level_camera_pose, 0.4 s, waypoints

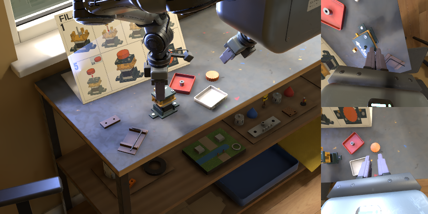R 199 1023 1424, -36 84 40, 74 0 67, 22. L -22 1058 1279, 0 100 0, 0 0 -100, 7. Base. Camera 1148, -1 66 76, 100 2 0
R550756606464584540574500567022 L495765570500600500500500400007 B500500500

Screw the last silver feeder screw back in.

R550756606464584540575500566022 L494764570500600500491500400022 B500501500
